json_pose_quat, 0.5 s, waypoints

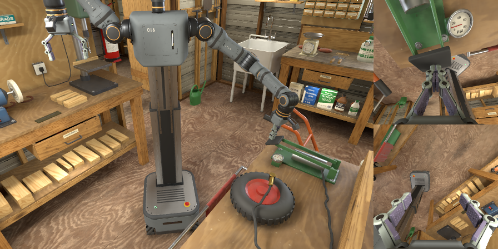R 401 -338 553, 0 0 -100, 0 -100 0, 106. L 349 543 101, -15 -9 -98, 50 -87 0, 0. Camera 1312 -6 814, -84 9 -53, 11 99 -1
{"right": {"position": [0.401, -0.338, 0.553], "rotation": [0.000, -1.000, 0.000, 0.000], "gripper": 0.106}, "left": {"position": [0.349, 0.543, 0.101], "rotation": [0.024, 0.962, 0.257, -0.086], "gripper": 0.000}}

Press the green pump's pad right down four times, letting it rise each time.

{"right": {"position": [0.402, -0.338, 0.553]}, "left": {"position": [0.348, 0.542, 0.088], "rotation": [0.025, 0.962, 0.257, -0.086]}}
